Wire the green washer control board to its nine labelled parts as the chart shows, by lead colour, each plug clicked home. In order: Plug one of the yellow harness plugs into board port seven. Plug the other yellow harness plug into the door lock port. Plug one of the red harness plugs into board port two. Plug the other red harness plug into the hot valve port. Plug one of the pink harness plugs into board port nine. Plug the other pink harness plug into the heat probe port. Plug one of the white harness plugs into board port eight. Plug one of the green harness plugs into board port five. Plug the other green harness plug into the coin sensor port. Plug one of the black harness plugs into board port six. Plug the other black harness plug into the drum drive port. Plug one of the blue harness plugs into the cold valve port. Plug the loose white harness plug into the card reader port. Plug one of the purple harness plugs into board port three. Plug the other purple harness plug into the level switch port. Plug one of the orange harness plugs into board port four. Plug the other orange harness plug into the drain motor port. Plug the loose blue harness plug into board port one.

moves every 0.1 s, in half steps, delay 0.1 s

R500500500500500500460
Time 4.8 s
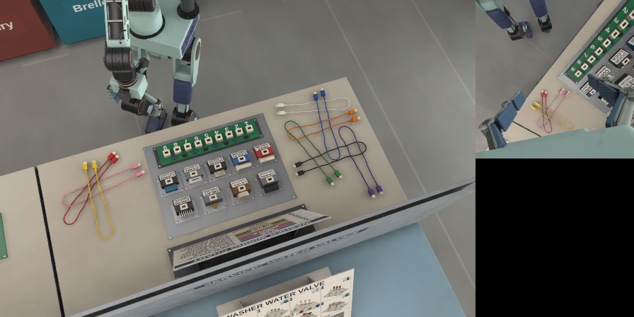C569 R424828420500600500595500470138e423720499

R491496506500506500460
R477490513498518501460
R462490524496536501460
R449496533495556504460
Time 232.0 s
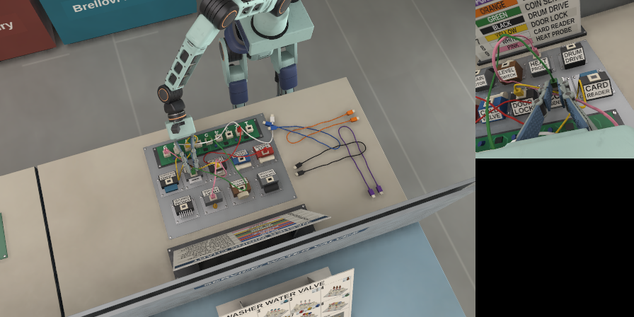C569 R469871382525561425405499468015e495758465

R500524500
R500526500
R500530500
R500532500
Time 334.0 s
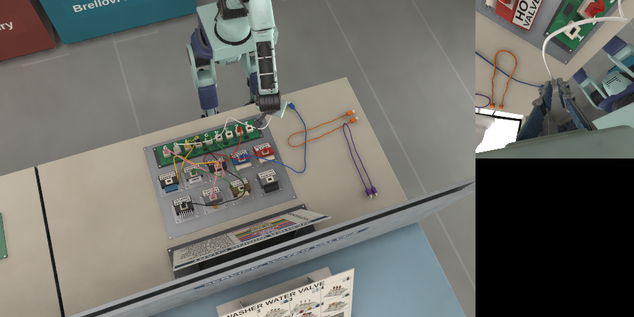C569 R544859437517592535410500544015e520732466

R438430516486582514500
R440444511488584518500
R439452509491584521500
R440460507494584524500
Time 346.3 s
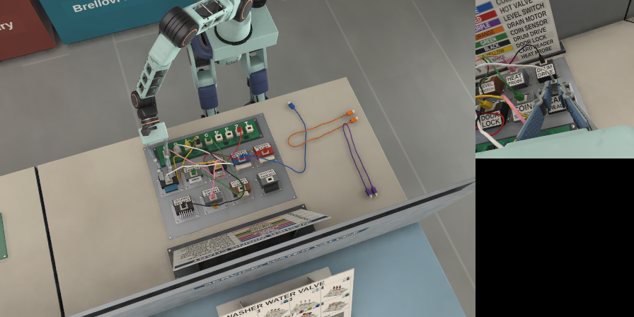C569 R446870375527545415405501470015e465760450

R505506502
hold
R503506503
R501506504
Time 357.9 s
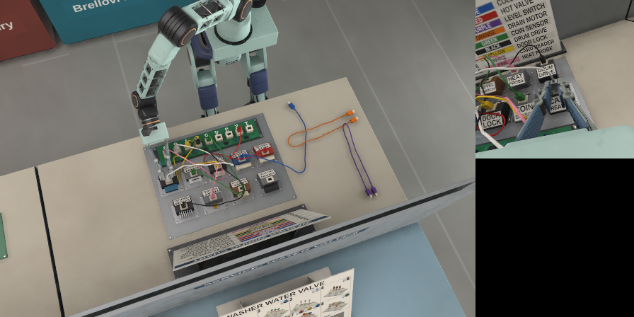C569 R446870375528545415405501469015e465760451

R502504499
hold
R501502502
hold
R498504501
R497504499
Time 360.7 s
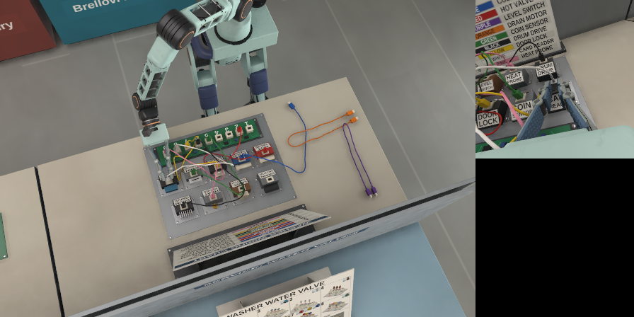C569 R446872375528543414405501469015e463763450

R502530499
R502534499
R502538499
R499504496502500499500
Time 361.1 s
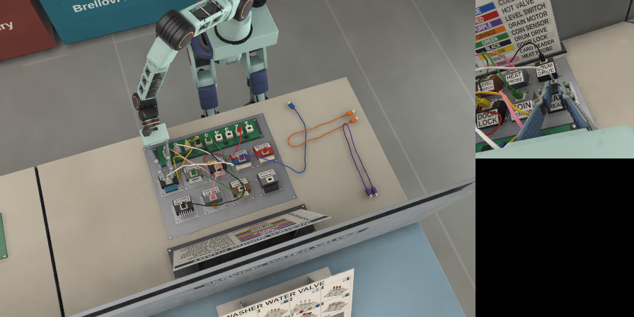C569 R446872375528542414405501469015e462764450

hold
hold
hold
hold
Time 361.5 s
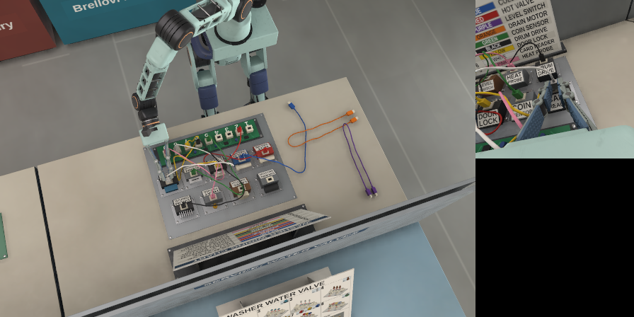C569 R446872375529542414405501469015e462764450

hold
R499502498
hold
hold
hold
R500500500
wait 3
R500500500500500500510
R500500500500500500509
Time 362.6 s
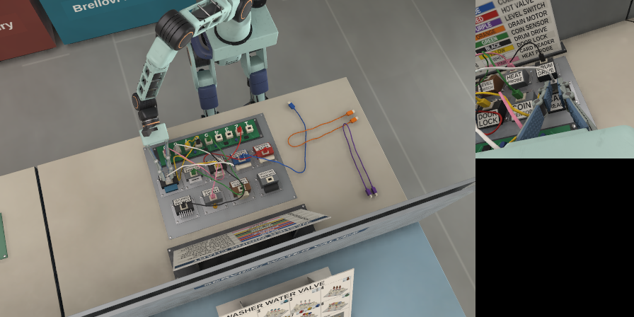C569 R446872375529543414405501469015e462763450

hold
hold
hold
R496496512
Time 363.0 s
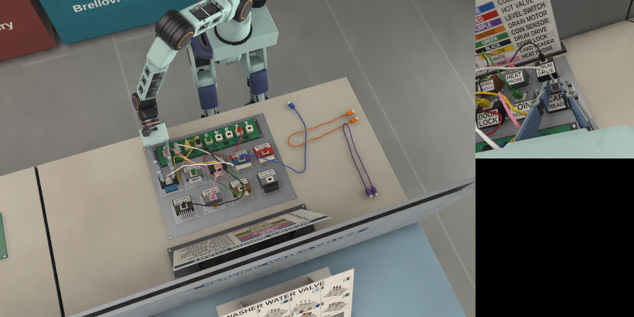C569 R446872375529543414405501469024e462763450

R490488528
R481472550
R479454566
R498430565503492501500
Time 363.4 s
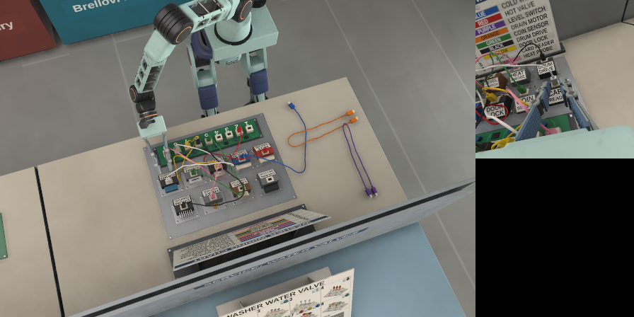C569 R443868383528543414405501469024e461760453

R521408554505482502500
R555406536513462506500
R585420520522442511500
R602440509524430518500
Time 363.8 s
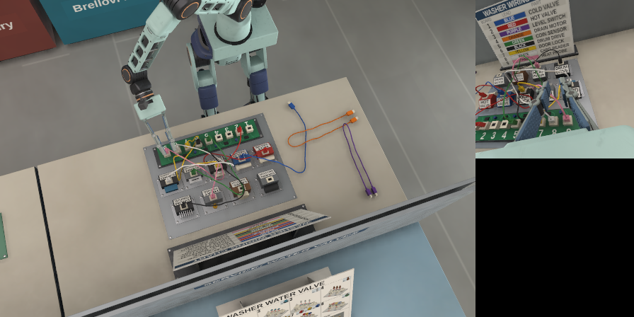C569 R451850393542550424413500451024e468745463

R614454506523428521500
R621464506522426523500e573478488
R625470506519426525500e576484485
R629478505513426527500
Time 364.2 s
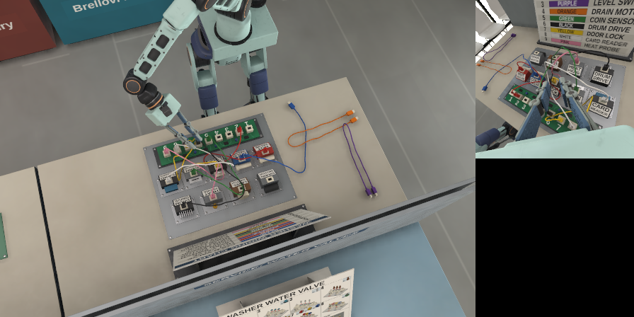C569 R475840395562569463449500414024e483737464

R628482507509426529500
R626486508506430530500
R628492509501430530500
R629496511497430529500
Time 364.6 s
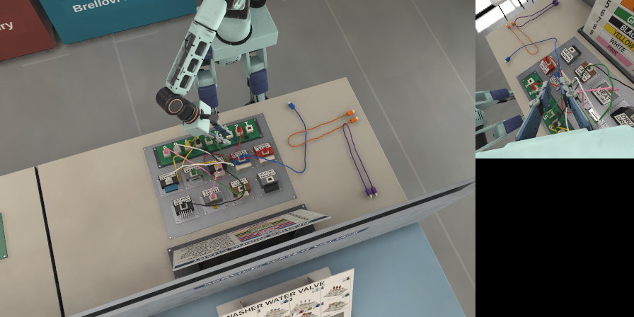C569 R502836397555584500500500400024e499733463

R625498511494432528500
R624502513491434527500
R626506514487434527500
R627512516484432524500
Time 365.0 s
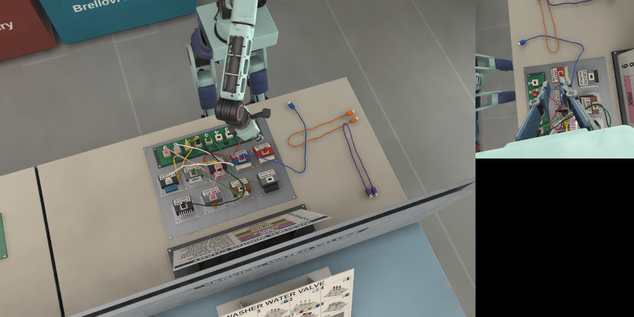C569 R530836399530594518550500413024e514732465

R623516518480432521500
R620522519477432518500
R620528521474430515500
R605538521477438511500
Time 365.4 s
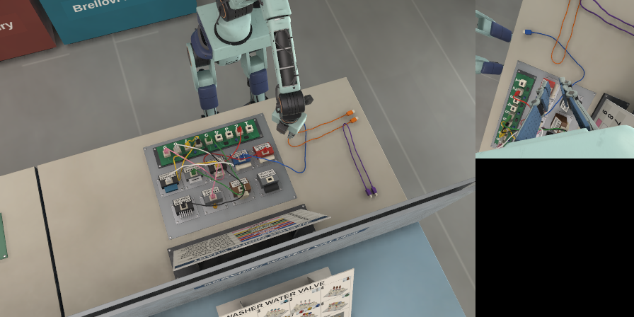C569 R557840403507599512586500450024e528731470

R584544516481450507500
R555544508486470503500
R530538505494488500500
R512524502
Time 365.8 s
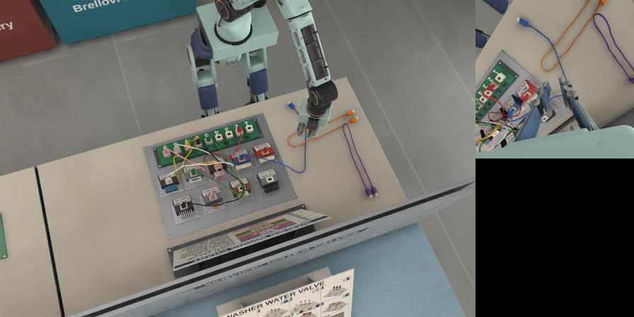C569 R573849406499600500598501479024e538733473

R502510499499500498500
hold
hold
R500498500
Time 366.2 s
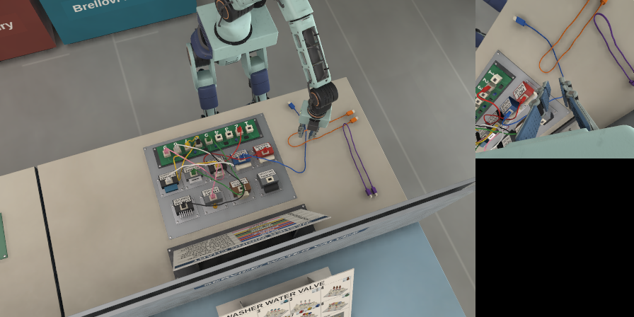C569 R574852406500600500598500480024e539734472

B500502500
B501507500
B502514500
B502521500
B502527500
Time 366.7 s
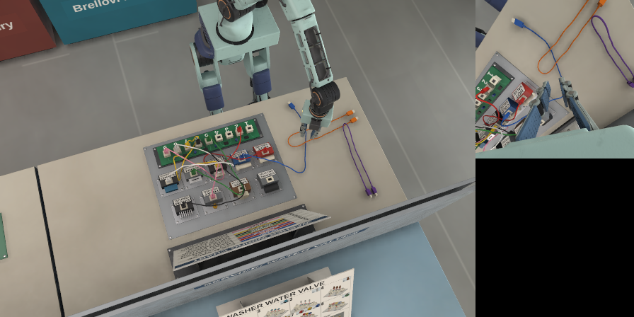C569 R576851407500600500598500479024e542734473

B503530500
B504533500
B504534500
B503534500
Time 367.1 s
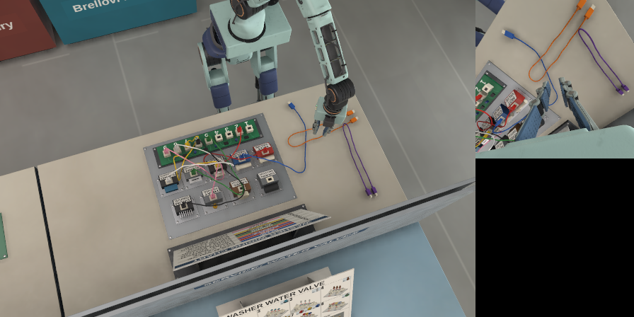C569 R589851410500600500598500479024e554734476

B503532499
B503530499
B503525500
B502520500
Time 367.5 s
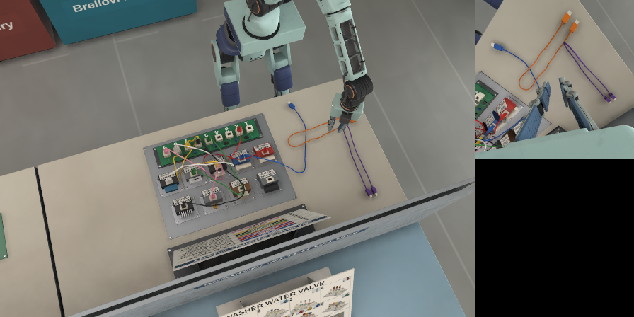C569 R602851413500600500598500479024e568734479

B501514500
B500507500
hold
hold
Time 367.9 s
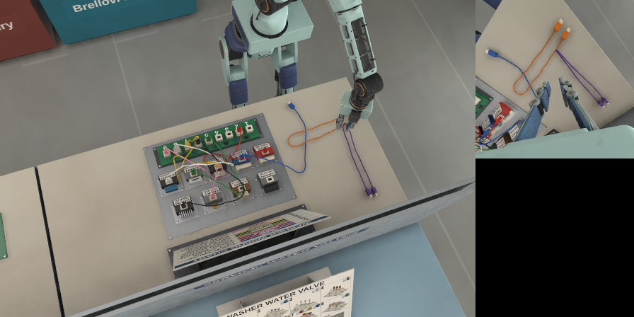C569 R609851415499600500598500479024e574734481

hold
hold
R501498497
R507488486496502501500
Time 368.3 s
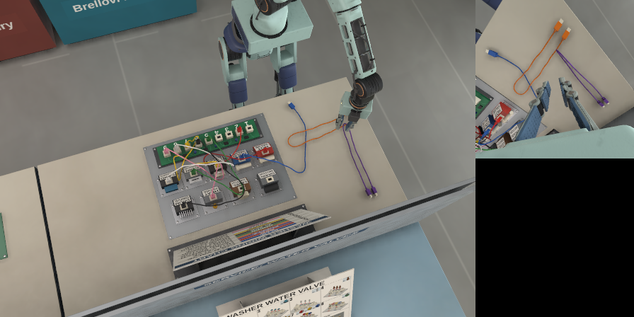C569 R609851415500600500598500479024e574734480

R516478470490502502500
R531478449480504504500
R544484427471506507500
R556496409463508510500
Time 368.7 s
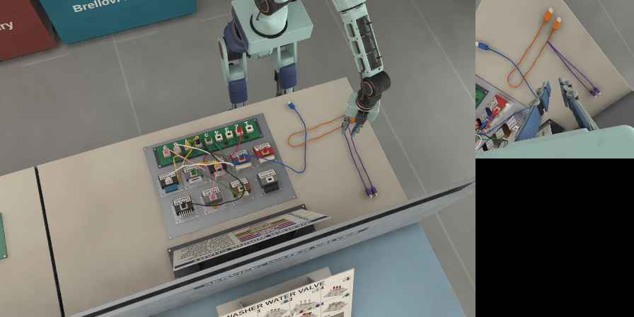C569 R613847406498599489597500477024e576734481

R563506398461510511500
R563518393459508512500
R561530394459508512500
R559546399461508511500
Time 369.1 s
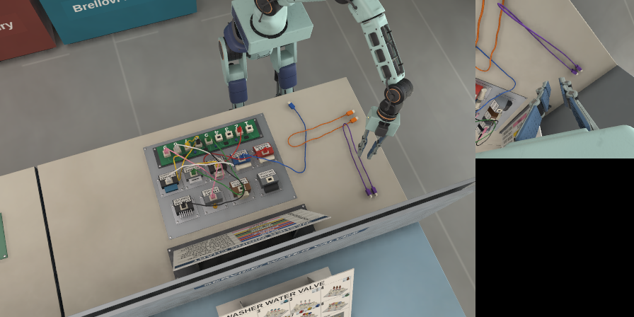C569 R627849385488592463596501471024e592745479

R556560407463508510500
R544572427467506509500
R531574447475504508500
R518570465484500504500
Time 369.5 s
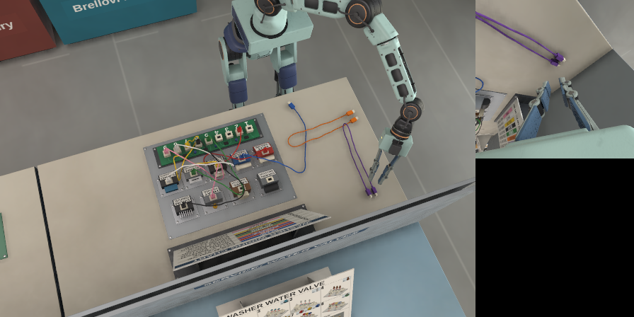C569 R637862367478580444594501465024e609768475

R512562480492500501500
R503544492
R501528497
R499514498
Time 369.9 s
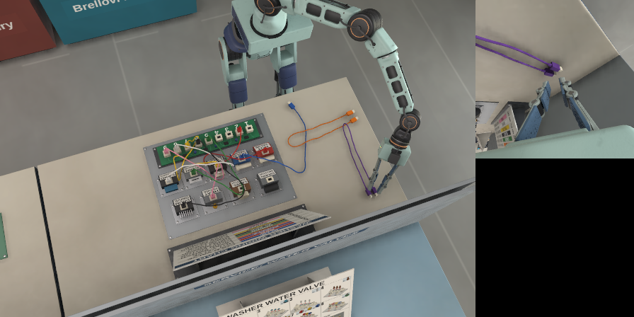C569 R640874363477577440593501464024e614782473

hold
hold
hold
R501484497500494500500
R499468492500486500500
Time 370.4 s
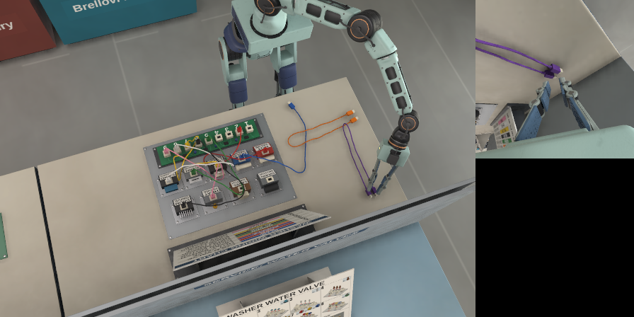C569 R640875363477577440593500465024e614783473

R496462484500470500500
R493470481499452498500
R488484485501440497500
R483494494502434499500
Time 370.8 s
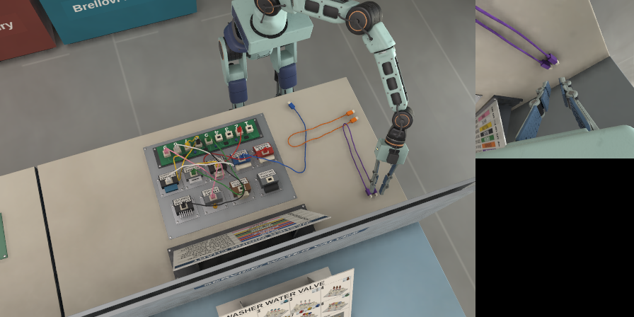C569 R639868360491576436599500486024e609772473

R483506505500438500500
R484516513499448498500
R489524515500460500500
R490526513502472499500
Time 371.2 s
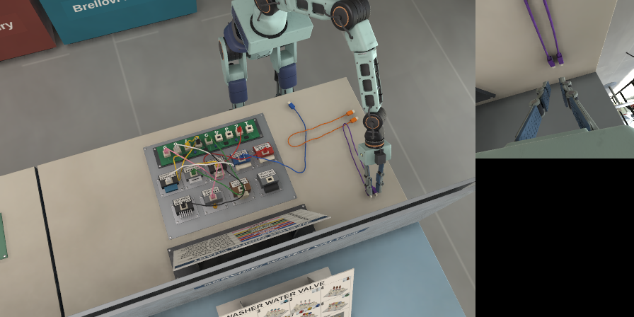C569 R635869361519576438595500530024e593759465

R495526509502486499500
R497520503
R501514502
hold
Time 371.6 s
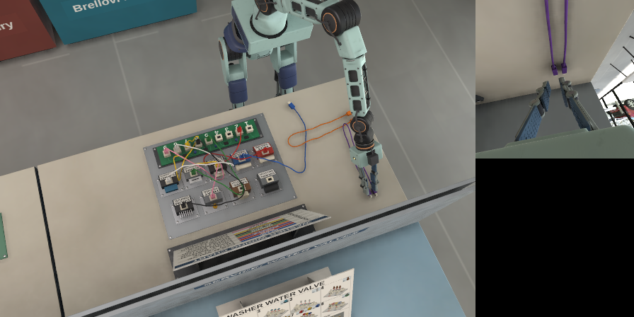C569 R634874363527576441591500542024e587759461

hold
hold
R509486505500504500500
R519476510500510500500
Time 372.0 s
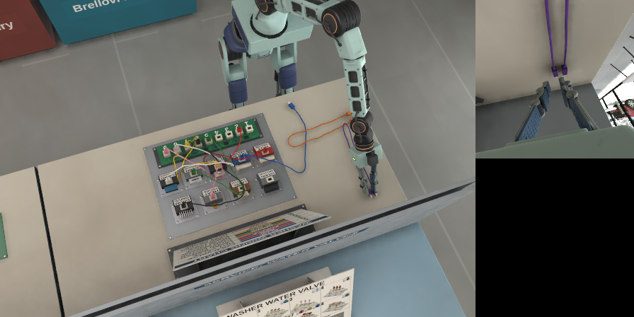C569 R634875363527577442591500542024e587760460

R530484516500514500500
R532502515500516500500
R523516510
R513518506
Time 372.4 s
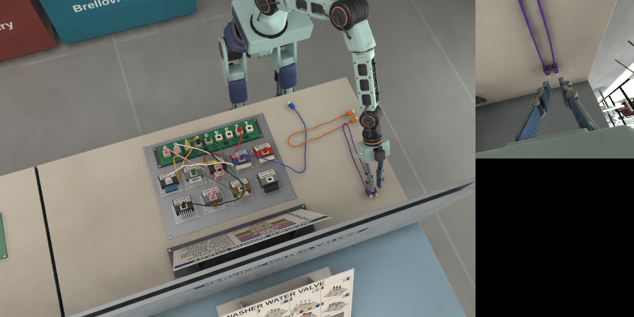C569 R639872365522577440594500534024e595760467

R503512501
hold
hold
hold
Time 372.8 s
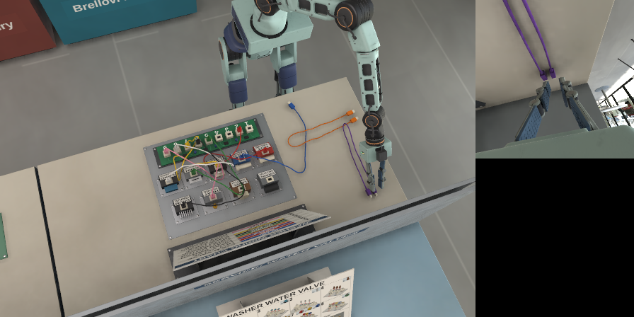C569 R641875366521576439595500533024e598762468

R500502500500500500489
R500504504
R499504507
R497504510500502500500
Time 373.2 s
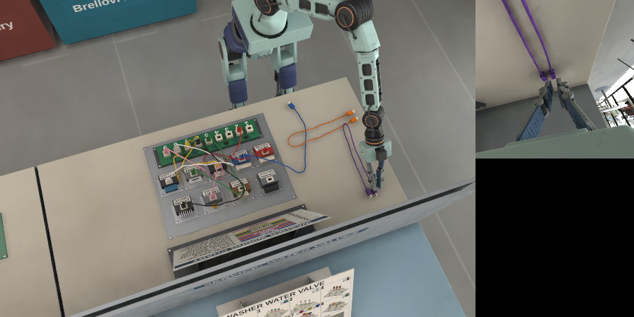C569 R641875367521577439595500533013e599762468

R497506508
R497508510
R497508510
R497506508
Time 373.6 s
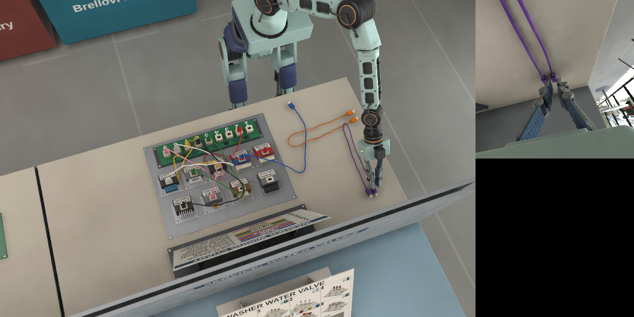C569 R640877369521576439595500532013e600762470

R497506508501502502500
R498508505
R500510504
R498512501
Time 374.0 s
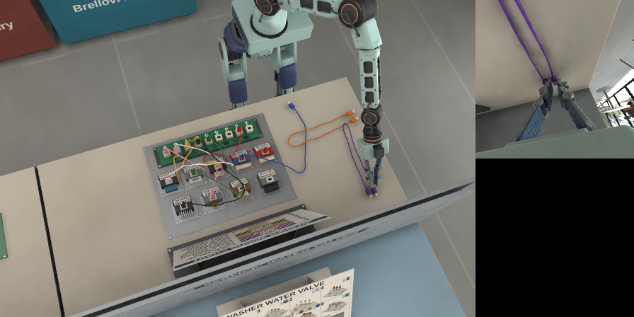C569 R640878370520577439595500531013e602763471

R500512500
R502510499
R500510500
R500508500
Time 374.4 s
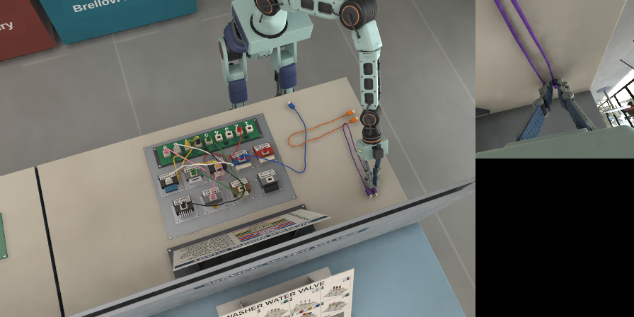C569 R640881370520577439595500531013e603764471

R500506500
R500506500
hold
R500504500
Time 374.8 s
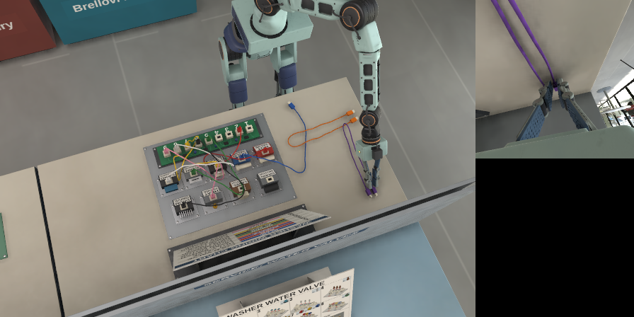C569 R640882370520577439595500531013e604766471

R500504500
R500506500
R500508500
R500500500
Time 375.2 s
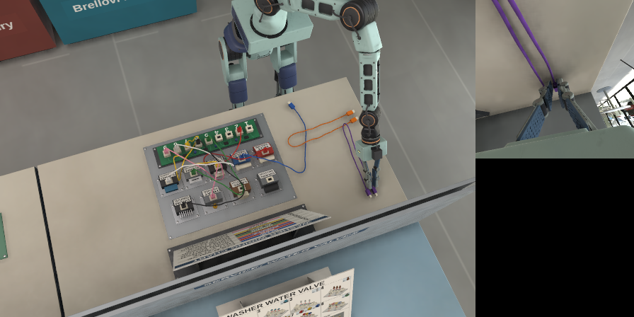C569 R640882370520577439595500531013e604766471

hold
hold
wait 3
R499500498500500500487
hold
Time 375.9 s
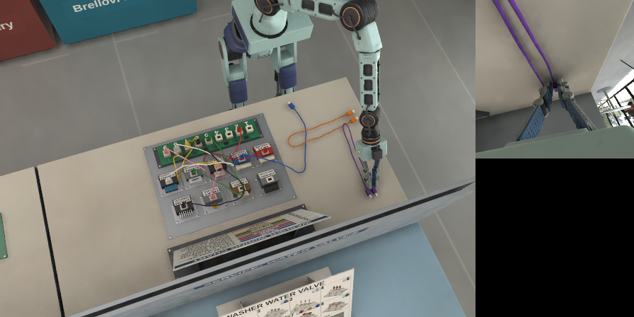C569 R640882370520577439595500531013e604766471

hold
hold
hold
hold
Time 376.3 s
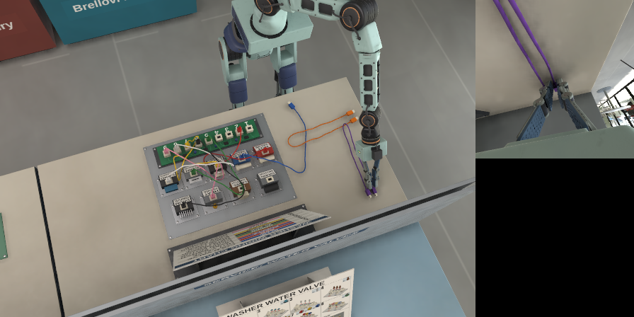C569 R640882370520577439595500531011e604766471

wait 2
R501498502
R500496506
R502496510
R504498516
R505500517
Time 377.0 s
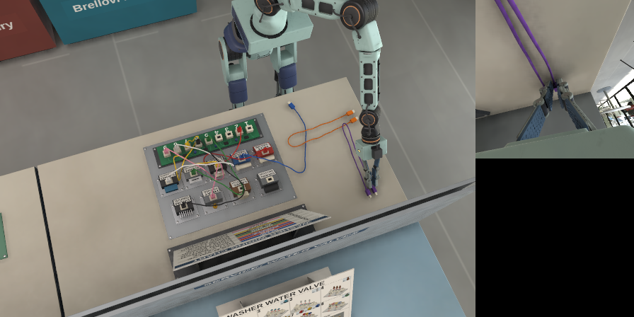C569 R640882371520577439595500531011e604765472

R503500514
R502502510
R500504506500500500513
hold
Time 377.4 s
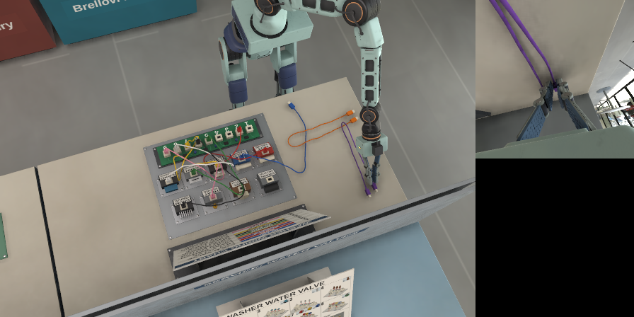C569 R640882374520577439595500531011e606764474

hold
hold
R500498500
R500482500
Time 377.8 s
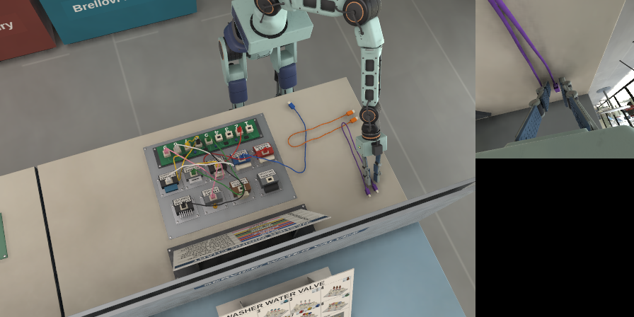C569 R640882375520577439595500531024e606765475

R501466497
R504466483499508498500
R508474471499516498500
R508488477500512500500
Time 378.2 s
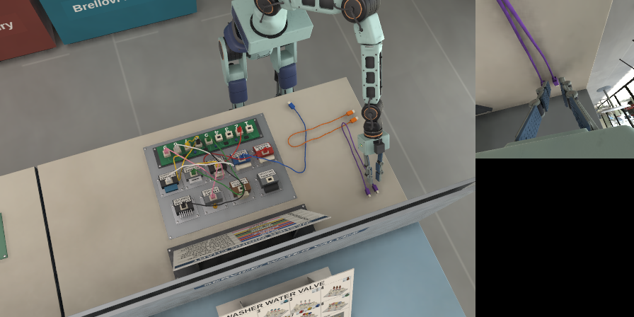C569 R641877373519576438596500529024e604762475

hold
hold
hold
R500500500500498500491
